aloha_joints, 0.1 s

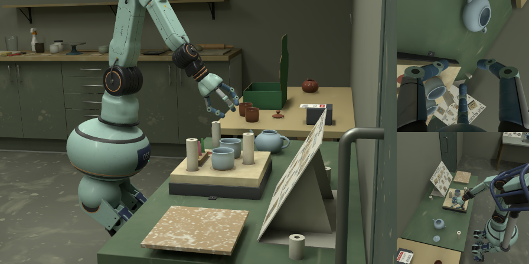R joints 20 -4 140 -83 -20 73, 403 -74 966, 62 8 -78, 78 -7 62, 62, tips 0 -39 146, 34 20 147, -34 20 147. Torso joints 214. Base. Camera 769 -2018 1362, -24 94 -24, 97 24 -3
[0.351, -0.070, 2.451, -1.457, -0.347, 1.282, 0.44, 0.000, -0.039, 0.146, 0.034, 0.020, 0.147, -0.034, 0.020, 0.147, 0.214, 0.000, 0.000, 0.000]

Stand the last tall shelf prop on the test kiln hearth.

[0.345, -0.039, 2.445, -1.613, -0.486, 1.206, 0.44, 0.000, -0.039, 0.147, 0.034, 0.020, 0.147, -0.034, 0.020, 0.147, 0.213, 0.000, 0.000, 0.000]
